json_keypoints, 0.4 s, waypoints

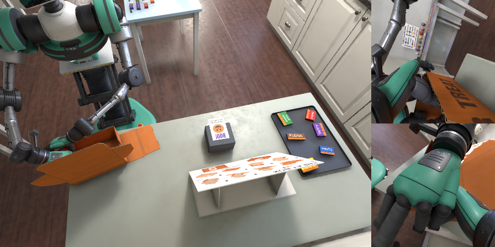R 557 -125 30, 3 -4 -100, 6 100 -4, 37, tips 12 17 125, 24 69 125, 6 69 125, -10 42 71, -21 39 60. L 513 -170 43, 43 -40 -81, 40 89 -22, 89, tips 15 7 124, 24 -97 125, 6 -97 125, -10 -40 66, -22 -39 60. Base. Camera 1029 303 927, -50 11 -86, 28 96 -4
{"right": {"points": [553.3, -120.1, 149.4, 555.6, -153.7, 30.8, 559.1, -97.0, 28.4], "thumb": [12.4, 17.2, 125.1], "index": [24.1, 69.1, 125.2], "middle": [5.9, 69.1, 125.0], "ring": [-10.2, 41.7, 70.9], "little": [-21.1, 39.3, 59.6]}, "left": {"points": [460.9, -122.9, 140.2, 534.5, -121.9, 30.9, 491.3, -218.8, 55.0], "thumb": [15.5, 6.5, 124.0], "index": [23.7, -97.2, 125.2], "middle": [6.2, -97.2, 125.3], "ring": [-10.2, -40.0, 65.6], "little": [-21.7, -39.3, 60.0]}, "base": [0.0, 0.0, 0.000]}

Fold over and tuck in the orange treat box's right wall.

{"right": {"points": [554.8, -118.7, 167.5, 557.1, -141.5, 48.0, 559.9, -101.5, 47.1], "thumb": [19.3, 38.0, 121.4], "index": [24.1, 67.1, 125.2], "middle": [5.9, 67.1, 125.0], "ring": [-10.0, 39.5, 64.9], "little": [-21.7, 39.4, 58.8]}, "left": {"points": [461.3, -124.0, 135.6, 531.1, -133.0, 27.6, 492.5, -215.4, 50.3], "thumb": [8.5, -23.3, 124.9], "index": [23.7, -97.7, 125.3], "middle": [6.2, -97.4, 125.3], "ring": [-10.0, -38.7, 66.9], "little": [-21.5, -39.3, 60.0]}, "base": [0.2, -0.2, -0.001]}
